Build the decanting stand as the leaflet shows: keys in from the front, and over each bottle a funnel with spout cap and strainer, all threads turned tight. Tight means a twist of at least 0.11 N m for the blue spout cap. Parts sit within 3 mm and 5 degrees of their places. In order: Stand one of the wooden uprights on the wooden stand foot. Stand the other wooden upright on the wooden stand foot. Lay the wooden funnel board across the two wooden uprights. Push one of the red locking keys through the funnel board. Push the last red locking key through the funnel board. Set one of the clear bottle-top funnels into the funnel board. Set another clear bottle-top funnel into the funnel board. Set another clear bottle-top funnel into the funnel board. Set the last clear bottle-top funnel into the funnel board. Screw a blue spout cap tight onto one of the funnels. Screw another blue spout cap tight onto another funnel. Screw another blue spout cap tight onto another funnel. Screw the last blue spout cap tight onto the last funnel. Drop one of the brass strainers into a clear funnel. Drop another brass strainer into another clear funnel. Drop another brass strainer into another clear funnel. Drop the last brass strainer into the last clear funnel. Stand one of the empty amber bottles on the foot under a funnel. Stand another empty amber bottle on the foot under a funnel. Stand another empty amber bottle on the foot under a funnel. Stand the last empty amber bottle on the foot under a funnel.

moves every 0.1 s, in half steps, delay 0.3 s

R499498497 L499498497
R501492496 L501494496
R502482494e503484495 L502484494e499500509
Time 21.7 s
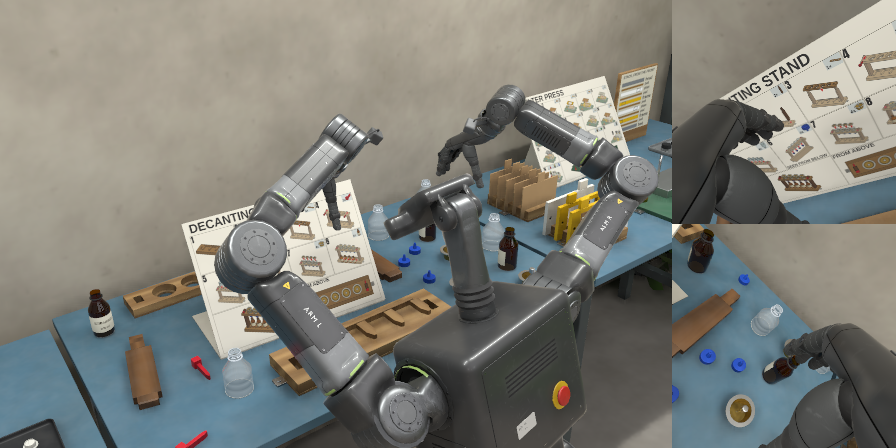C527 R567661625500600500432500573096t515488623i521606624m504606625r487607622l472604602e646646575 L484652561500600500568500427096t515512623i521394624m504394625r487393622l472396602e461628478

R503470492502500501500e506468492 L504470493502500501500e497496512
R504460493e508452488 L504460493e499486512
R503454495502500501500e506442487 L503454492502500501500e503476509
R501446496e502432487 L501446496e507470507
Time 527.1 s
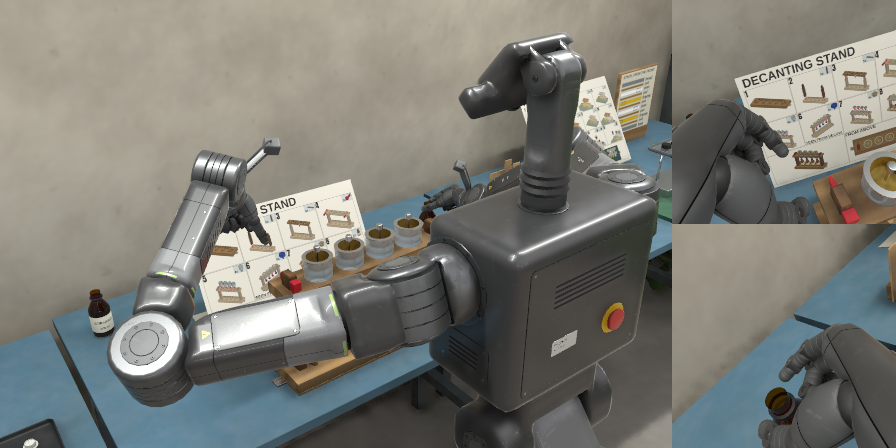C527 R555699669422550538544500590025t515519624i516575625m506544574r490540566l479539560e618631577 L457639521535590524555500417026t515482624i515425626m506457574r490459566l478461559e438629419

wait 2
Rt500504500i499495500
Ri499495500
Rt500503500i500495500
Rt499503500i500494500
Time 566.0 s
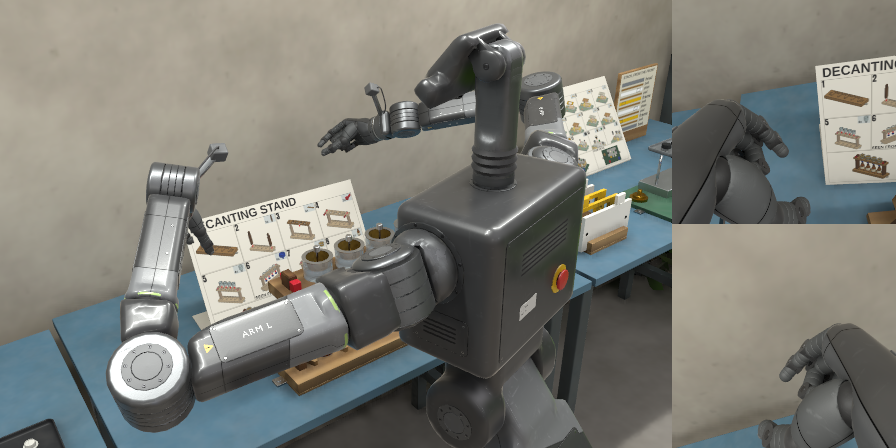C527 R486647646416550481478500598025t515519624i515575625m507543574r490540566l478539560e605609606 L433639512528590532575500433026t515482624i515425626m506457574r490459566l478461559e440630409

R503606500500498500500
R501600499500496500500
R501590499
R500572500499498501500
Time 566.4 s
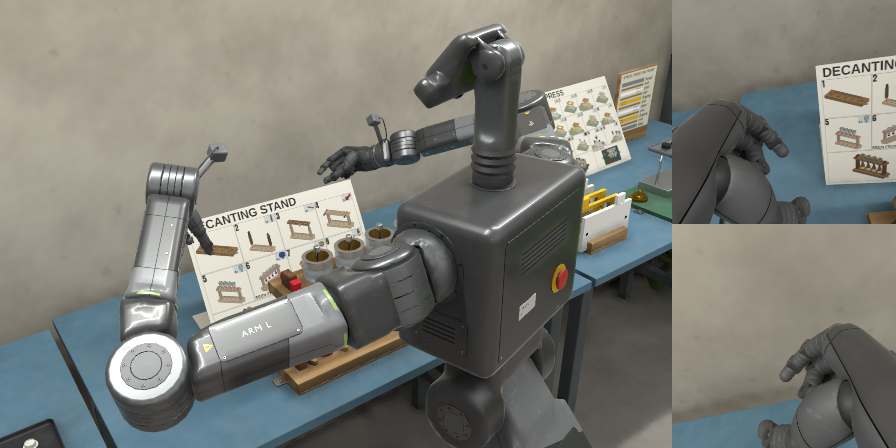C527 R485669649417550475471500596025t515519624i515575625m507543574r490540566l478539560e600621608 L433639512528591532575500433026t515482624i515425626m506457574r490459566l478461559e440630409

R501554499
R501526499
hold
hold
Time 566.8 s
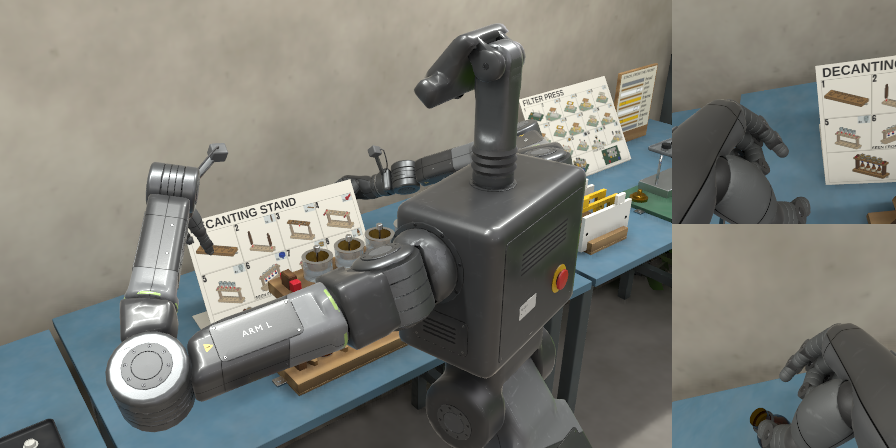C527 R486688649418550473468500595025t515519624i515575625m507543574r490540566l478539560e597636607 L433639512528591532575500433026t515482624i515425626m506457574r490459566l478461559e440630409

hold
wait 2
R499496499
hold
L501498499
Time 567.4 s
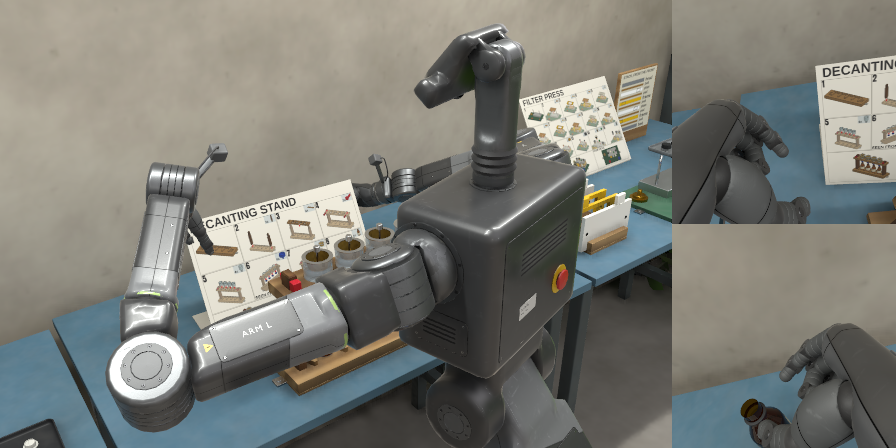C527 R486692649418550472468500595025t515519624i515575625m507543574r490540566l478539560e597639606 L433639512528590532575500433026t515482624i515425626m506457574r490459566l478461559e440630409

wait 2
R486508494501498499500
R471518488
R460524482
R460524485
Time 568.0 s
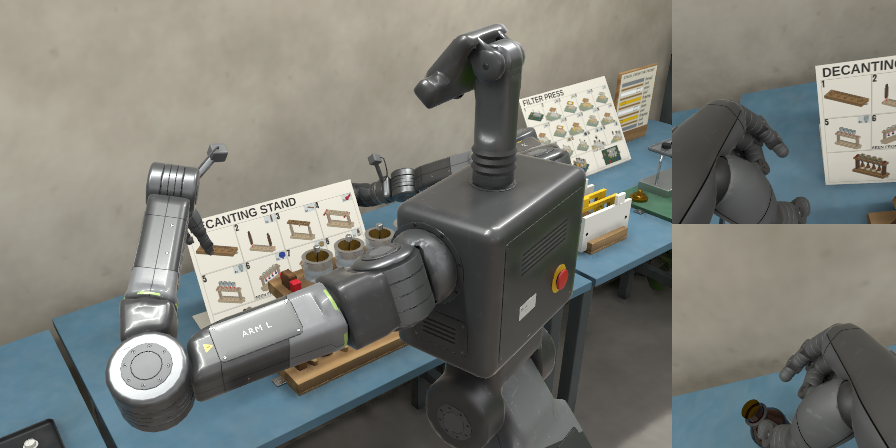C527 R485692649418550472468500595025t515519624i515575625m507543574r490540566l478539560e597639606 L433639512528590532575500433026t515482624i515425626m506457574r490459566l478461559e440630409

R464520487
R474516489
R485506492
hold
